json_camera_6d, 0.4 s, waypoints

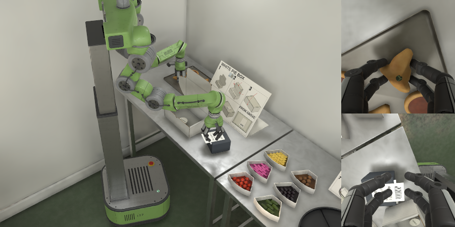R 219 122 1993, 0 76 65, -98 14 -17, 24, tips 18 -20 147, 18 20 147, -18 20 147, -18 -20 147. L 63 -244 2624, 0 76 65, -14 -65 75, 40, tips 19 28 147, 18 -28 147, -18 -27 147, -18 28 147. Base. Camera 1562, 0 -76 -66
{"right": {"position": [0.219, 0.122, 1.993], "rotation": [0.220, 0.636, -0.740, -0.975, 0.145, -0.166], "gripper": 0.024, "thumb": [0.018, -0.020, 0.147], "index": [0.018, 0.020, 0.147], "middle": [-0.018, 0.020, 0.147], "ring": [-0.018, -0.020, 0.147]}, "left": {"position": [0.063, -0.244, 2.624], "rotation": [-0.990, 0.094, -0.104, -0.140, -0.647, 0.750], "gripper": 0.040, "thumb": [0.019, 0.028, 0.147], "index": [0.018, -0.028, 0.147], "middle": [-0.018, -0.027, 0.147], "ring": [-0.018, 0.028, 0.147]}, "base": [0.000, 0.000, 0.000]}

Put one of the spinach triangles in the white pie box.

{"right": {"position": [0.219, 0.122, 1.992], "rotation": [0.220, 0.637, -0.739, -0.975, 0.145, -0.166], "gripper": 0.024, "thumb": [0.018, -0.020, 0.147], "index": [0.018, 0.020, 0.146], "middle": [-0.018, 0.020, 0.146], "ring": [-0.018, -0.020, 0.146]}, "left": {"position": [0.049, -0.244, 2.566], "rotation": [-0.996, -0.021, -0.083, -0.049, -0.658, 0.751], "gripper": 0.024, "thumb": [0.019, 0.027, 0.146], "index": [0.018, -0.024, 0.146], "middle": [-0.018, -0.024, 0.146], "ring": [-0.018, 0.025, 0.146]}, "base": [0.000, 0.000, 0.000]}
